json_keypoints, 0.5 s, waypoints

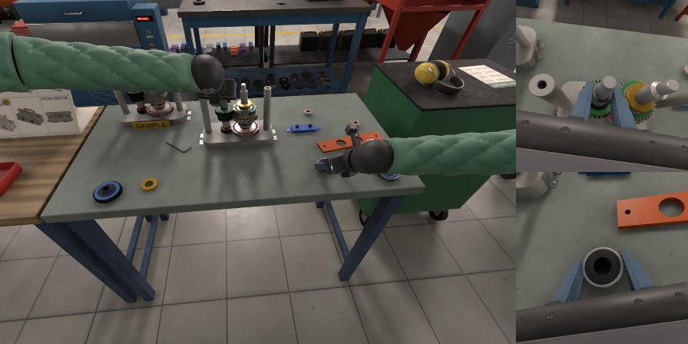R 698 -286 18, 66 25 -71, 34 -94 -1, 55. L 885 31 160, 70 -12 -71, -18 -98 0, 26. Base. Head -6 45. Camera 143 -11 576, 69 -7 -72, -10 -100 0
{"right": {"points": [618.0, -315.5, 103.2, 684.8, -250.7, 18.6, 710.5, -321.4, 18.2]}, "left": {"points": [801.2, 46.3, 245.2, 880.8, 9.0, 160.4, 888.8, 54.0, 160.5]}, "base": [0.0, 0.0, 0.000], "head": [-0.097, 0.793]}

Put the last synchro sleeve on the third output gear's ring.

{"right": {"points": [622.7, -308.8, 133.3, 691.5, -248.8, 48.8, 713.9, -310.3, 48.7]}, "left": {"points": [801.9, 47.3, 245.1, 879.7, 3.2, 160.1, 890.6, 59.8, 160.2]}, "head": [-0.109, 0.793]}
